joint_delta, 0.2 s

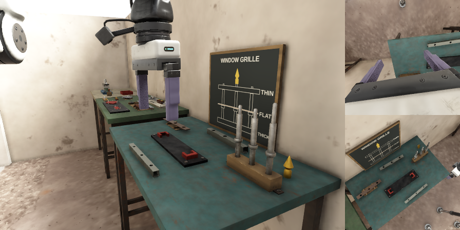R joints 108 97 -80 131 -78 93 -156, 504 -234 243, 0 0 -100, 0 100 0, 110. Torso joints 668. Base. Camera 325 -592 323, 50 83 -23, 85 -52 -2

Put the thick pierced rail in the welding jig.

R502500501500500500498500 B527528469
